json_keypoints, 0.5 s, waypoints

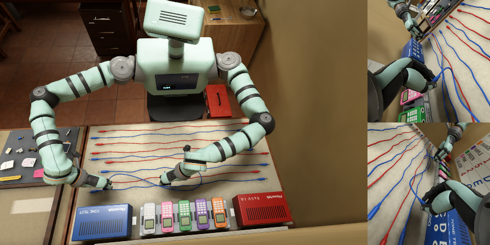R 520 -310 81, 0 0 -100, 27 96 0, 5, tips 12 30 104, 20 48 105, 5 47 105. L 521 -59 82, 0 1 -100, -26 96 1, 5, tips 13 -30 104, 19 -48 105, 6 -47 105. Base. Camera 725 -45 892, -51 7 -86, 8 100 4
{"right": {"points": [519.9, -310.6, 201.1, 516.2, -322.3, 81.1, 523.1, -297.9, 81.1], "thumb": [12.4, 29.7, 104.5], "index": [20.1, 48.1, 105.0], "middle": [4.6, 47.2, 105.3]}, "left": {"points": [521.5, -59.7, 202.1, 518.1, -46.5, 82.2, 524.7, -70.7, 82.0], "thumb": [12.8, -29.8, 104.1], "index": [19.2, -47.6, 104.9], "middle": [6.0, -47.3, 104.9]}, "base": [0.0, 0.0, 0.000]}

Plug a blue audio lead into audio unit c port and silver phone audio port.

{"right": {"points": [536.8, -305.4, 183.5, 536.1, -315.5, 63.5, 536.4, -295.5, 63.5], "thumb": [14.1, 46.1, 98.2], "index": [18.6, 40.4, 102.1], "middle": [4.3, 39.6, 101.5]}, "left": {"points": [534.2, -149.4, 185.8, 534.7, -139.3, 65.8, 534.9, -159.3, 65.8], "thumb": [14.0, -45.0, 98.4], "index": [18.0, -40.9, 102.5], "middle": [4.8, -39.8, 101.2]}, "base": [-0.1, 0.0, 0.000]}
